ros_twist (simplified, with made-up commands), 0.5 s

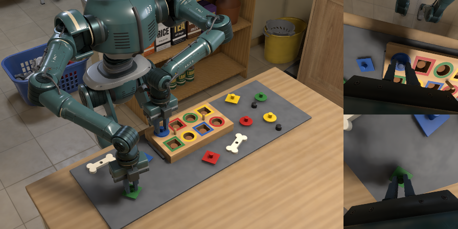R 560 -302 35, 0 0 -100, 17 99 0, 16. L 413 -89 63, 0 0 -100, 1 100 0, 25. Base. Camera 1353 -683 1073, -63 43 -65, 57 82 -2

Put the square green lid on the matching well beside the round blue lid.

right_twist: {linear: {x: -0.014, y: 0.042, z: 0.081}, angular: {x: 0.00, y: 0.00, z: -0.14}}
right_gripper: {position: 0.008}
left_twist: {linear: {x: -0.002, y: 0.023, z: 0.068}, angular: {x: 0.00, y: 0.00, z: 0.00}}
left_gripper: {position: 0.027}
cmd_vel: {linear: {x: 0.000, y: 0.000}, angular: {z: 0.000}}
